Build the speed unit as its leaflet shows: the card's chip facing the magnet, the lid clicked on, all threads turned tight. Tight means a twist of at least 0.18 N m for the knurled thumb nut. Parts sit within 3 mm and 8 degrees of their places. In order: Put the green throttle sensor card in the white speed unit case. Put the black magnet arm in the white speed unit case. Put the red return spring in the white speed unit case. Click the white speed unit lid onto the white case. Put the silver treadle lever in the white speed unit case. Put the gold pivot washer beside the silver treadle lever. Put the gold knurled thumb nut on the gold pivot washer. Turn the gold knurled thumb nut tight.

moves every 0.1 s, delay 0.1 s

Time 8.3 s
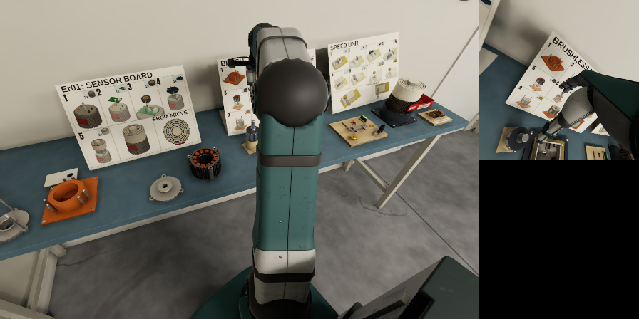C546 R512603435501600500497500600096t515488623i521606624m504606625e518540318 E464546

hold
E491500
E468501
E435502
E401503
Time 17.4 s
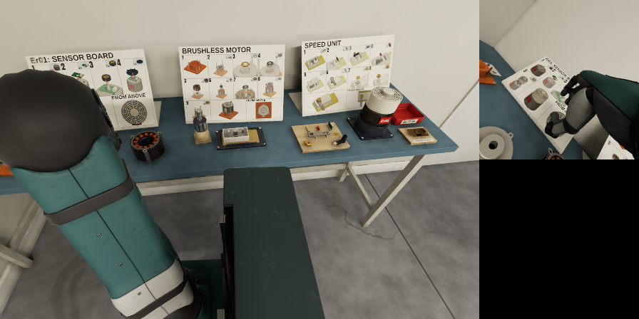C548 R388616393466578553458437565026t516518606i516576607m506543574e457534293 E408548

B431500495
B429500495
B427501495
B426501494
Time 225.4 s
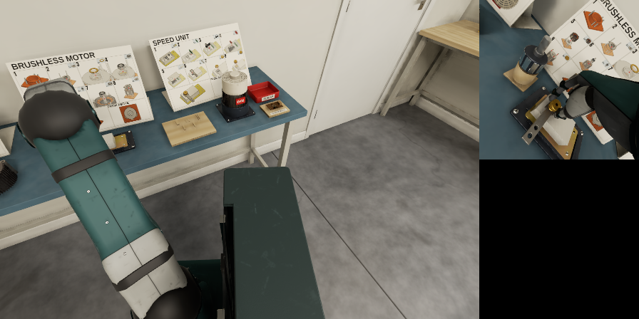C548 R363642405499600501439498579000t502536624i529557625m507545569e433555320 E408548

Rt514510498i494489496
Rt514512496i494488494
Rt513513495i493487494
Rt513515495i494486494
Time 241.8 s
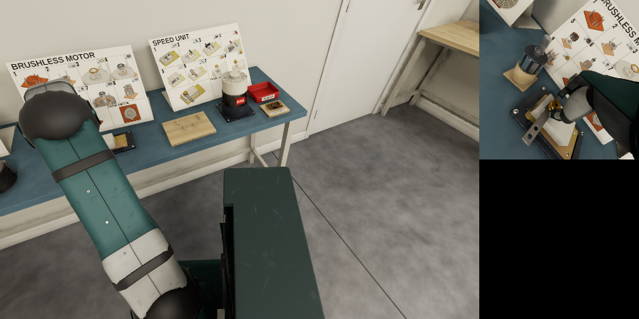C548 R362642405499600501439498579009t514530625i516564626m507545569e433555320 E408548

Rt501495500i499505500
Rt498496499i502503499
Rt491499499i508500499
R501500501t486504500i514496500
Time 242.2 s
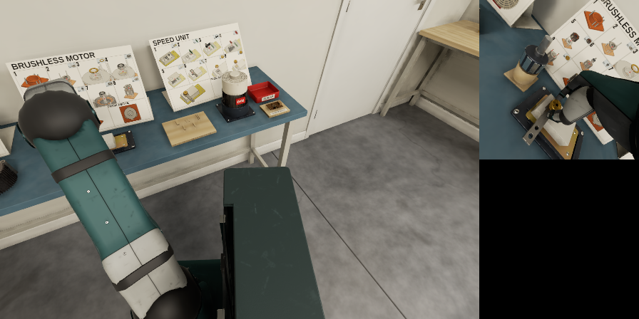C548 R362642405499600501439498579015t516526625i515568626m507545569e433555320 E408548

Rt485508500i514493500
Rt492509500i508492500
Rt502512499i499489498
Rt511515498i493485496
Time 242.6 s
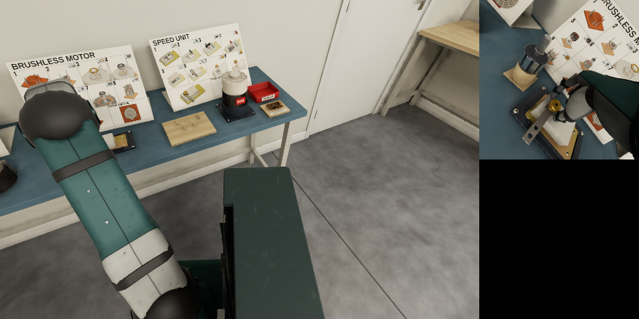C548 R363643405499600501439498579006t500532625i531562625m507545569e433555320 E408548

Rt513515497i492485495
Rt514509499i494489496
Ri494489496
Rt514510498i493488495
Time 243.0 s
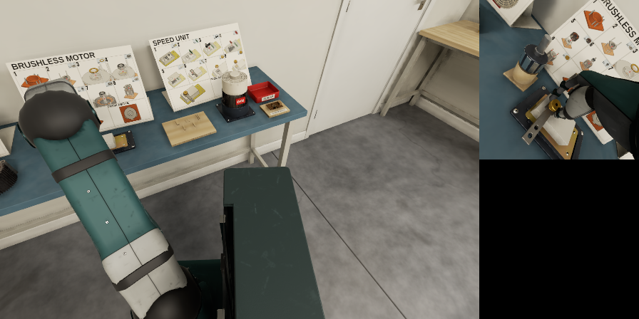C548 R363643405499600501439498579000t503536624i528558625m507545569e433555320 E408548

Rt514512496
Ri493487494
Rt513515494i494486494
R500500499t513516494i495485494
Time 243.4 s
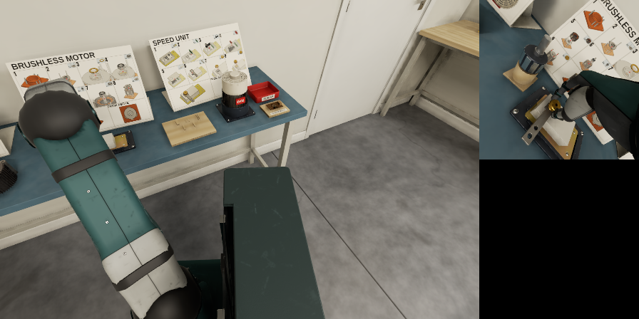C548 R362642405499600501439498579006t507532625i523562626m507545569e433555320 E408548

hold
Rt510518494
Rt504498500i498502500
Rt503495500i498505500
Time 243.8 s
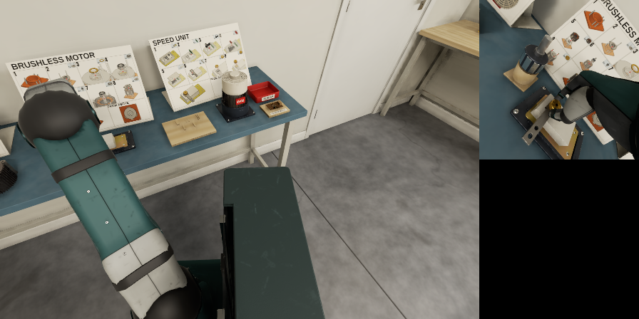C548 R362643405499600501439498579009t513530625i516564626m507545569e433555320 E408548

Rt501495500i499504500
Rt494498500i505502500
R501500501t488502500i512498500
Rt485507500i515494500
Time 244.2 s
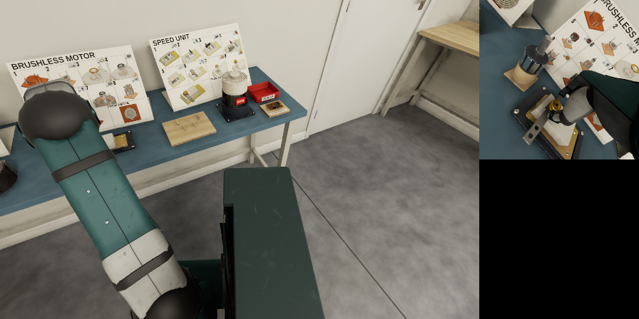C548 R362643405499600501439498579015t514526625i516568626m507545569e433555320 E408548

Rt489508499i511492499
Rt498510499i503490498
Rt508513499i495487497
Rt512516498i491484495
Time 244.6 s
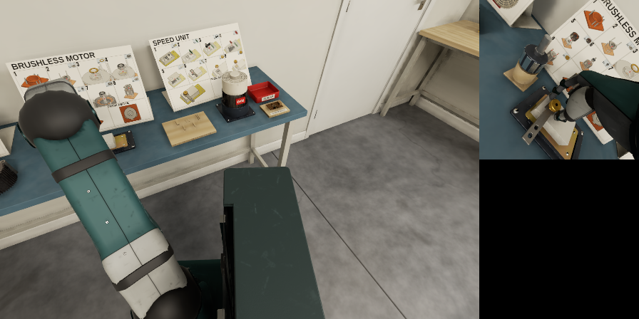C548 R363643405499600501439498579004t500534624i531560625m507545569e433555320 E408548

Rt514510499i493488496
hold
Rt514510497i494488495
Rt514512496i493488494
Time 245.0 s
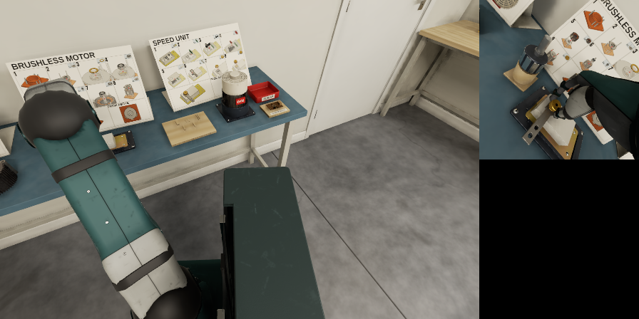C548 R363642405499600501439498579002t504535625i528558626m507545569e433555320 E408548

Ri493487494
Rt514514495i494487494
Ri495486494
Rt513517494i496485494
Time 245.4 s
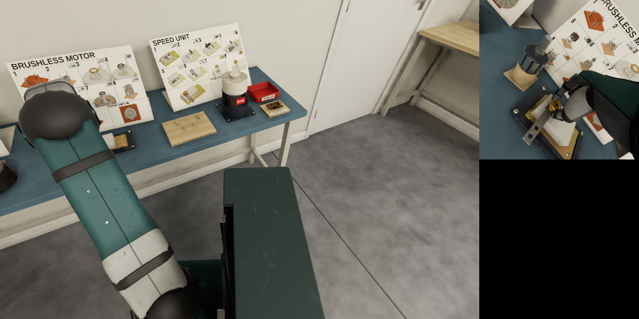C548 R362643405499600501439498579006t508532625i522562626m507545569e433555320 E408548

hold
Rt505499500i497501500
Rt503496500i498504500
Rt501495500i498505500
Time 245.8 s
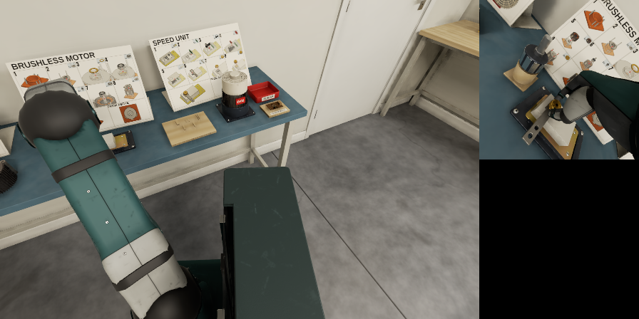C548 R362643405499600501439498579009t515530625i516564625m507545569e433555320 E408548

Rt497497500i503503500
Rt490500500i509500500
Rt485505500i514495500
Rt486508500i513492500
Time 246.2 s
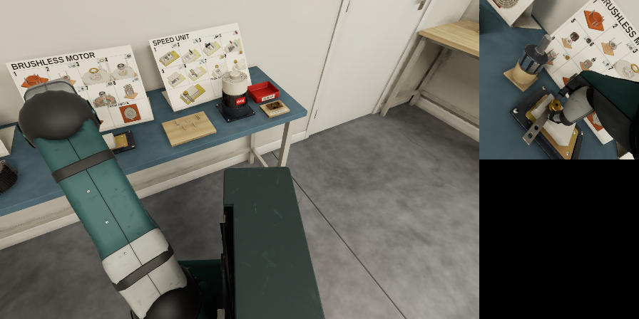C548 R363643405499600501439498579016t512526625i519568626m507545569e433555320 E408548

Rt493509499i506491499
Rt504513499i497488498
Rt511515497i492485495
Rt515510499i493488496
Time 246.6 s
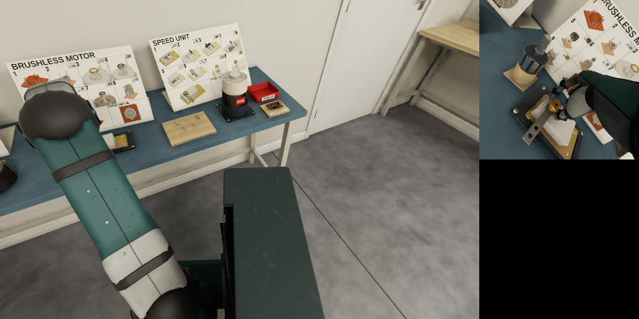C548 R363643405499600501439498579001t500535624i530558625m507545569e433555320 E408548

hold
Rt514510498
Rt514511497i494488495
Rt514512496i493488494
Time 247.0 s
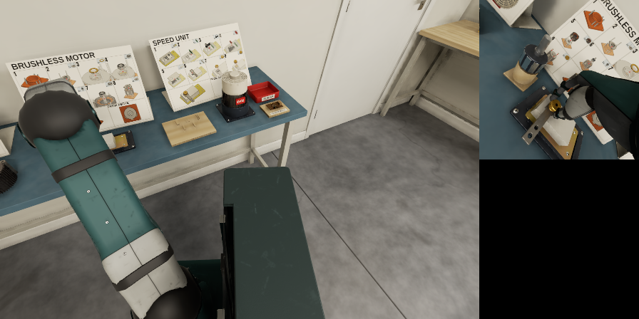C548 R363642405499600501439498579002t503535625i527559625m507545569e433555320 E408548

Rt514514495i493487494
Rt513515494i494486494
Rt512516494
Rt510517494i497485495
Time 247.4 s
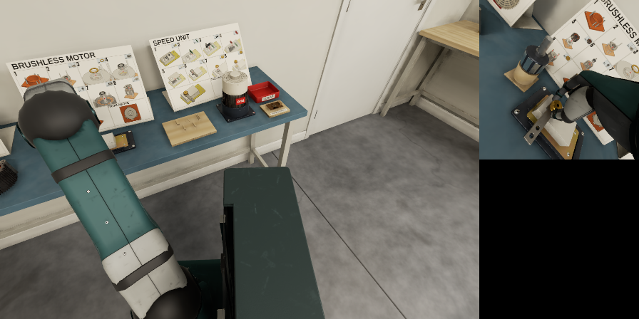C548 R362643405499600501439498579007t510531625i520562626m507545569e433555320 E408548

Rt504500500i497502500
Rt503497500i498504500
Rt502495500i498505500
Rt499496500i500503500
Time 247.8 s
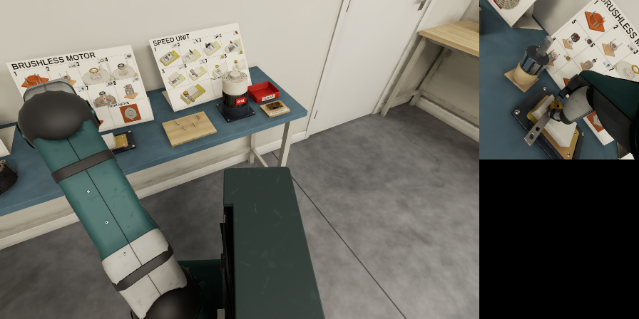C548 R362643405499600501439498579011t515529625i516566626m507545569e433555320 E408548

Rt492499500i506501500
R499500500t486503500i513497500
Rt485507500i515493500
Rt490509499i509492499
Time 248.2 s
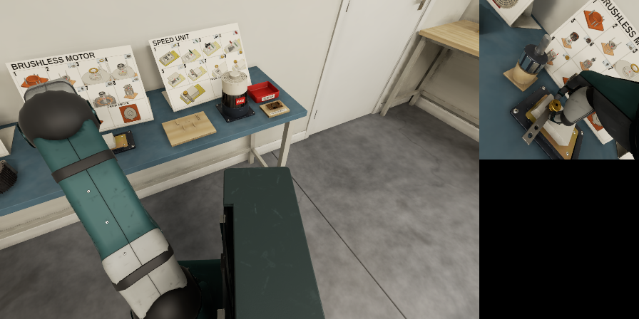C548 R362643405499600501439498579015t509526625i521567626m507545569e433555320 E408548

Rt500511499i501490498
Rt509514498i494486496
Rt513516498i492484495
Rt514510499i494489496
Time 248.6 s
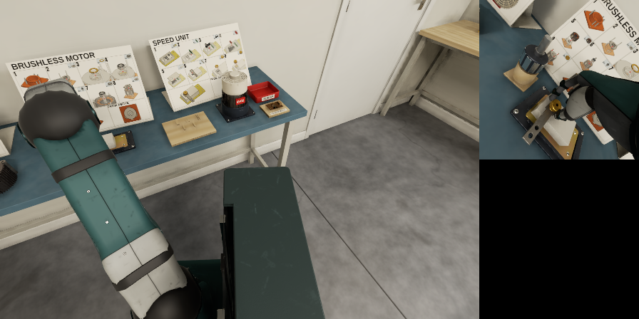C548 R362643405499600501439498579001t501535624i529557625m507545569e433555320 E408548

Ri494490496
R500500500t514511497i494490495
R501500501t513513496i493489495
Rt513514495
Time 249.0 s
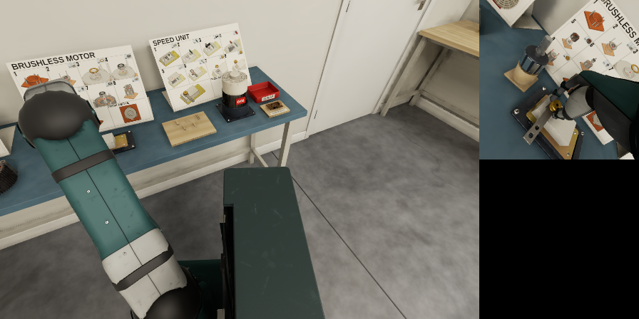C548 R362643405499600501439498579003t505533625i526558625m507545569e433555320 E408548

Rt513515495i494488495
Rt513516495i495487495
Rt513517494
Rt513518494
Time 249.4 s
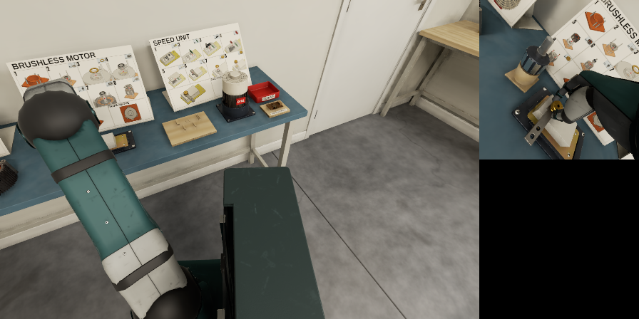C548 R362643405499600501439498579007t508531624i520561625m507545569e433555320 E408548

Rt505514495i499489496
Rt499501499i499500499
Rt496490501i498509501
R506501503t496490501i498509501
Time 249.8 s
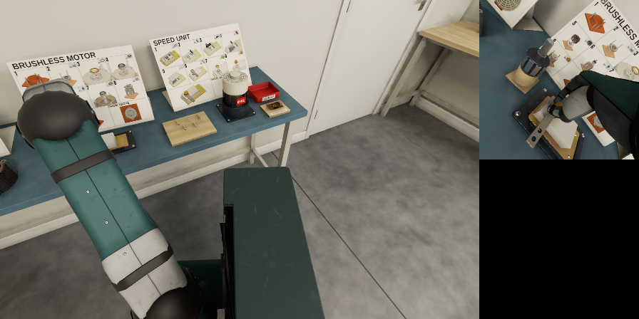C548 R362642405499600501439498579002t520535623i517560625m507545569e433555320 E408548

hold
R501500500
R499500499t498499500i500501500
Rt500501500
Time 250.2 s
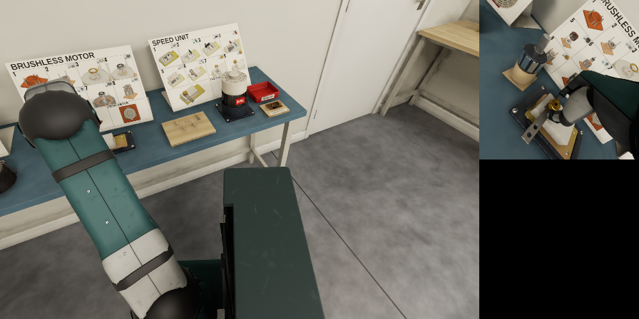C548 R363642405499600501439498579016t516526624i515568626m507545569e433555320 E408548

Rt499500500m500500502
hold
hold
Rt500504501i500494500m500499504
hold
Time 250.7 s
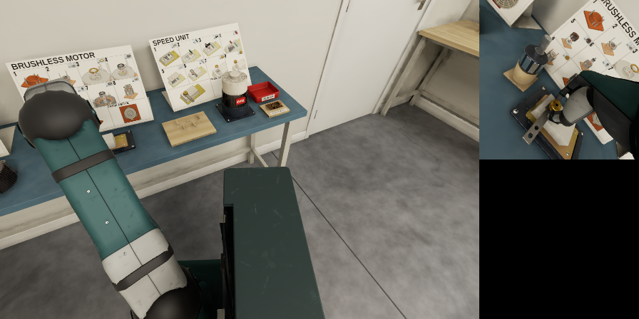C548 R362642405499600501439498579016t515526624i515569626m507545571e433555320 E408548

Rt500505500i500493500
Rt500506499i500499499
R500501500t500506498i501493498
Rt500511497i502487496m500500497
Rt501516495i503481494
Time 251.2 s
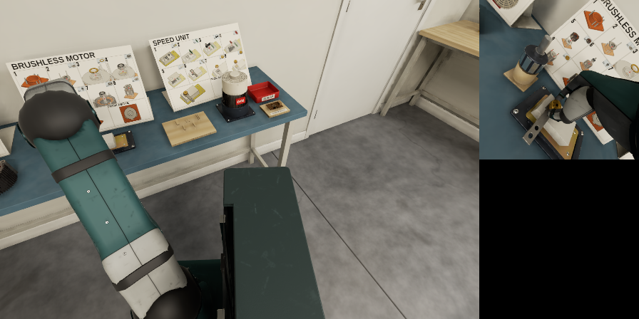C548 R362643405499600501439498579010t515530625i515566626m507544574e433555320 E408548

Rm500500497
Rm500500497
Rm500500497
Rm500500497
hold
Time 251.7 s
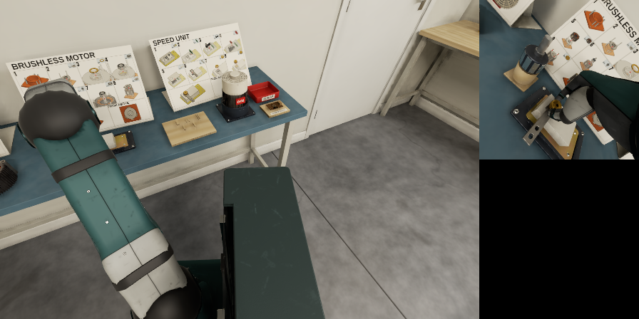C548 R362643405499600501439498579008t516530624i515564625m507544569e433555320 E408548

Rm500500497
hold
hold
Rm500500497
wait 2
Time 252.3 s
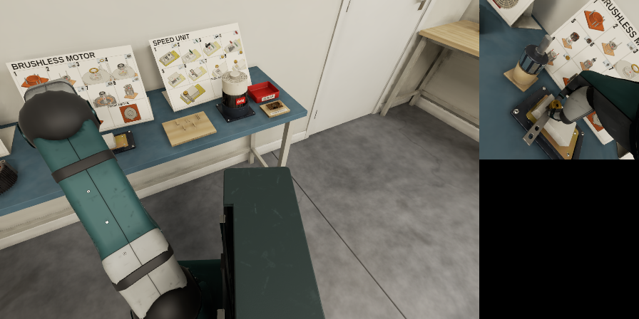C548 R362643405499600501439498579008t516530624i515564625m507544565e433555320 E408548

Rm500501499
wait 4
Rt501513496i502488496m500500501
Rt500499500i500501500m500500502
Rt499495500i500505500m500500503
Rt495496500i505503500
Rt489500500i510500500m500500502
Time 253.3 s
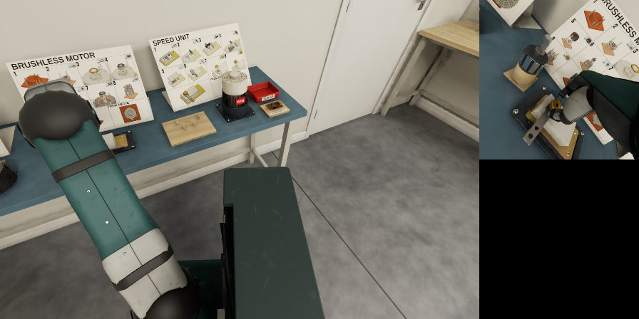C548 R362643405499600501439498579012t516528624i515566625m507545565e433555320 E408548

Rt486505500i514495500m500500502
Rt488507500i512494500
Rt496509500i504492499m500500502
Rt506513499i496487497
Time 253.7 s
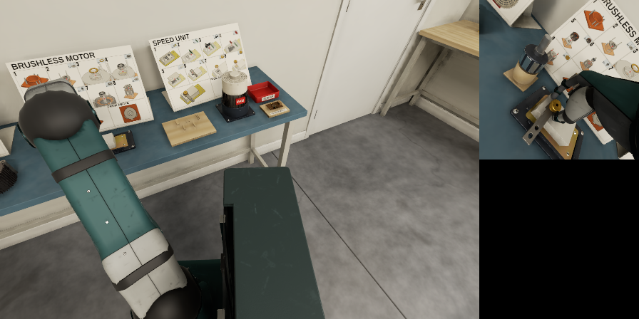C548 R362643405499600501439498579009t502530625i529564626m507545567e433555320 E408548

Rt512516497i491484495
Rt514511498i493488496
Rt514510498i494489496m500500501
hold
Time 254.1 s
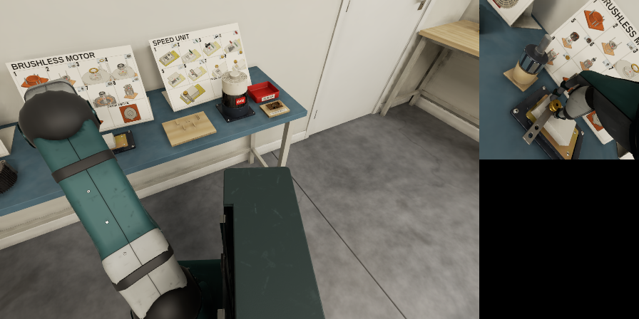C548 R362643405499600501439498579001t502535624i527558625m507545568e433555320 E408548

Rt515512497i495488495
Rt515513496i494488495
Rt516514495i494487494
Rt516515495i494487494
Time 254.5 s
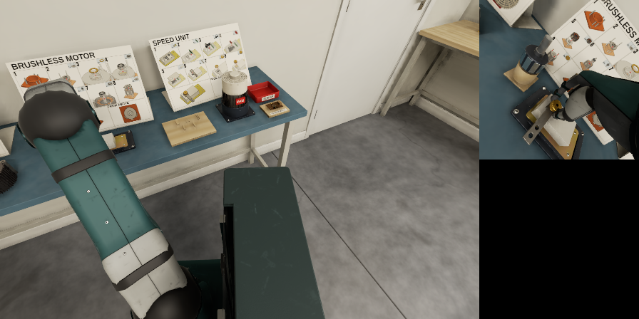C548 R362643405499600501439498579003t503534624i524560625m507545569e433555320 E408548

Rt517516495
Ri497485495
R504499503t506516495i499486496
Rt500506498i499494498
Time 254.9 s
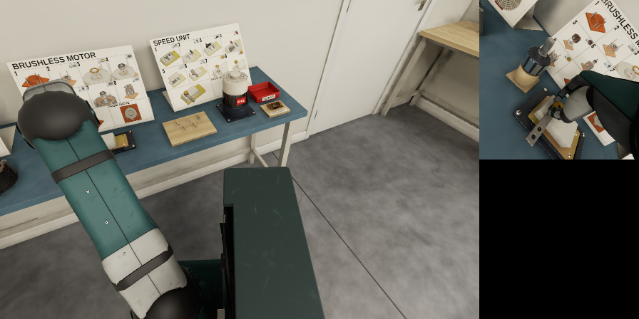C548 R362643405499600501439498579005t517533624i517561625m507545569e433555320 E408548

Rt497493501i499506501
R505501504t497490501i498509501
R505501503t497491501
Rt497496500
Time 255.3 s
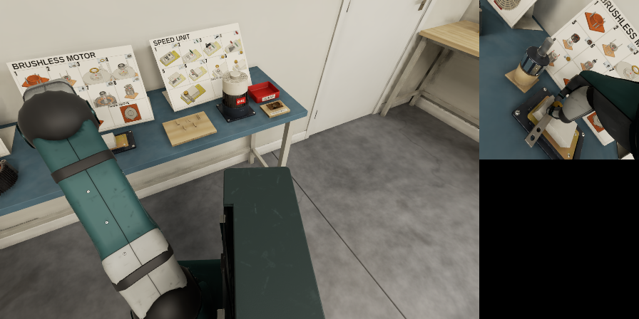C548 R362643405499600501439498579010t520530624i515565626m507545569e433555320 E408548

R500500500t498498500i500501500
R499500499t498499500
Rt500500501
Rt499500500m499500502
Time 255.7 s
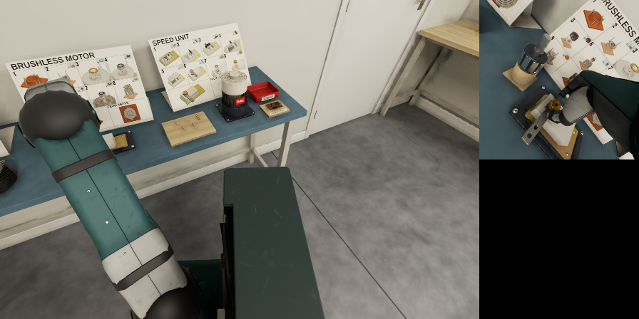C548 R362643405499600501439498579016t517526624i515568626m507545569e433555320 E408548

Rt499500500
Rt499498500i501502500m499500502
R500499500502496498500m500500502
R500499501505491495500
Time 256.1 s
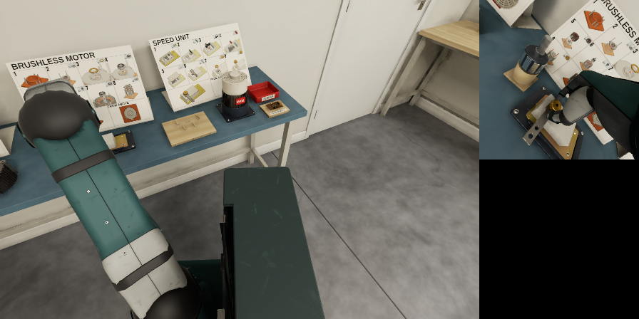C548 R362643405499600502438498579017t516525625i515569626m506545571e433555320 E408548

R500499500506489494500
R499500499506489494500m500499501
R499500499507489494500
R500500499507489494500m500499501
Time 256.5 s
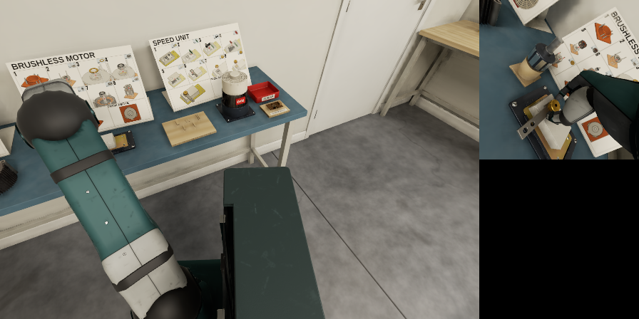C548 R362642406507599511426498568018t515524625i516570626m506544573e433555320 E408548

R500500499507489494500
R499500498507489495500m500500501
R499500499505493497500
R500500500502497499500
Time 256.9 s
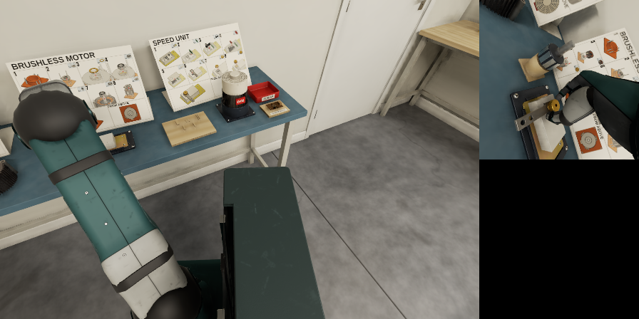C548 R362642405512597523416497555018t515524625i516570626m506544574e433554319 E408548

hold
Rt500505500i500495500
R500500499500500500500t500507500i500494500
Ri500493499
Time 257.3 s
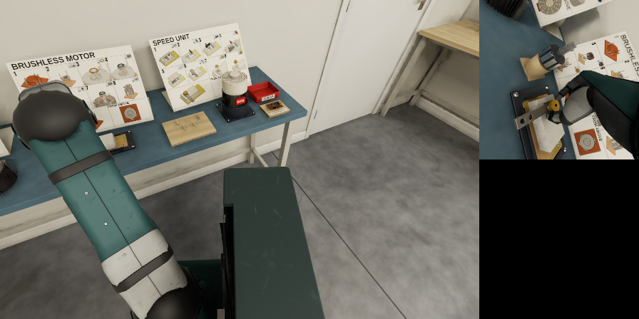C548 R363642406512596524416497554015t515526625i516568626m506544574e433554318 E408548

Rt500506499i500493499
Rt500506498
Rt502520493i503481493m500500498
Rt503533486i505469485m500500497
Rt504538482i507464481m500500497
R500499500m500500497
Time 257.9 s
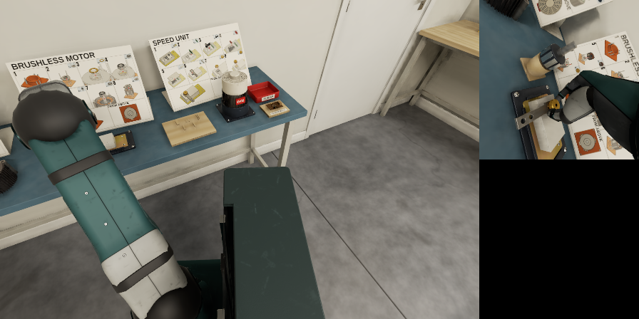C548 R363642405512596524416497554008t516530624i516563625m506544573e433554318 E408548

R500500501497504502500m500500497
R500500502494510504500m500500497
R501500502492512506500m500500497
R501500501492513507500
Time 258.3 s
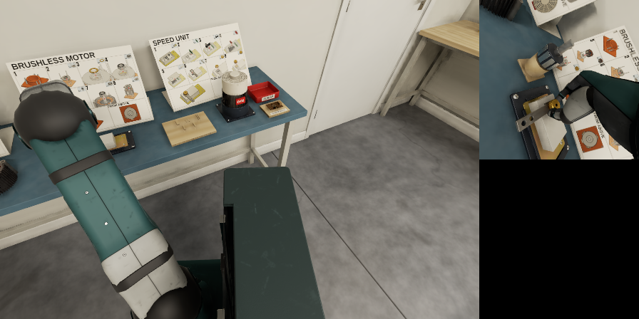C548 R363642406510598518420497559008t515531624i515563625m506544569e433554319 E408548

R502501502493513507500m500500497
R502501502493513507500
R502501502493513507500t509537482m500500497
R503501502494513507500
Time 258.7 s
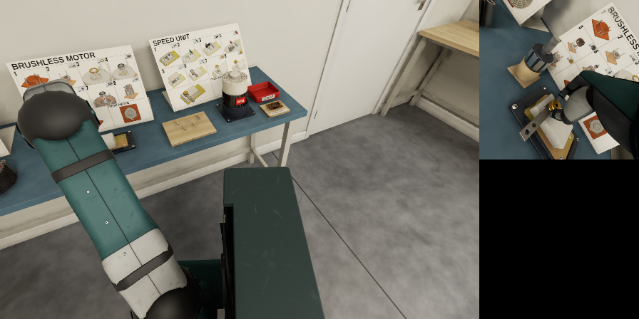C548 R362643406503600506433497574007t511531624i516563625m507544566e433555320 E408548

R503501502494513508500
R503502502494514508500t512537483m500501498
R504502502495514509500
R504502502496513509500t515536483i506466483
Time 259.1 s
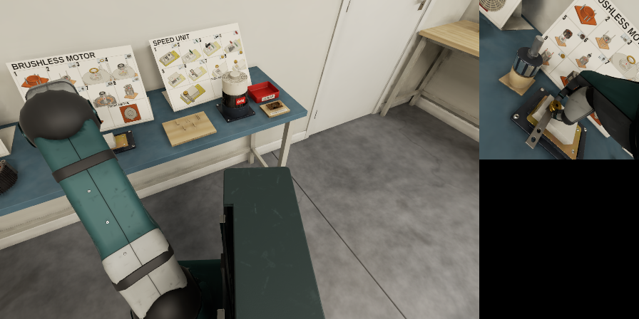C548 R362643406491600498449498586007t508532623i516562625m507544564e434555320 E408548

R505502501496513509500
R505503501496513510500t518536483
R504503501497510507500
hold
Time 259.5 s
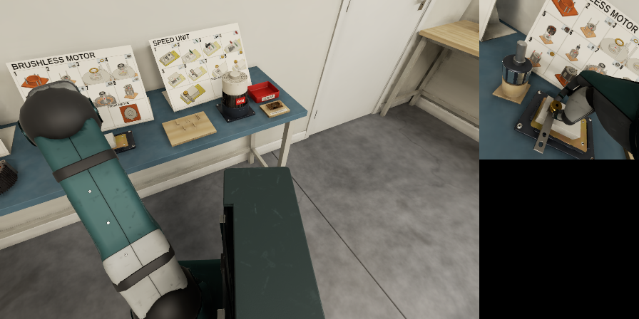C548 R362643406477597495466497594006t506532623i517563625m507545562e435553319 E408548

Rt519536483
hold
hold
R502502501502495495500t520536482
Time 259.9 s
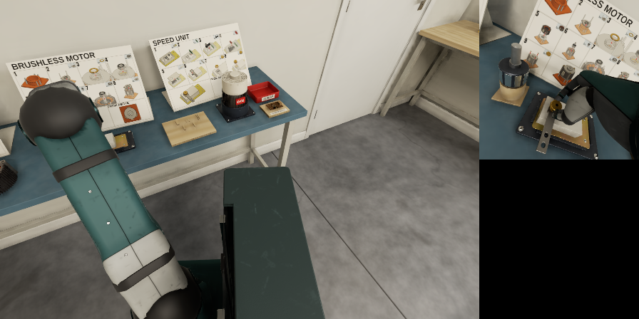C548 R362643406474596494469497595007t507532623i517563625m507545562e435553319 E408548

R500502501503489491500
R499502500504487490500
R499501500504487491500t514529488i504473488
R500501500503492494500t504510497i501490497
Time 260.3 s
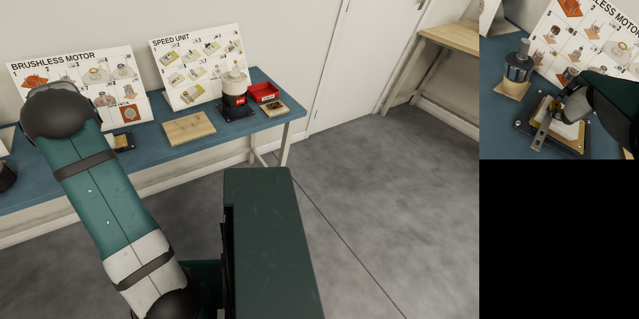C548 R362643406484599496457497590008t511531624i516563625m507545562e434554320 E408548

Rt498500499i501501500
Rt498498499i501503500
Rt499496500i501505500
Rt502492501i500507500m500499505
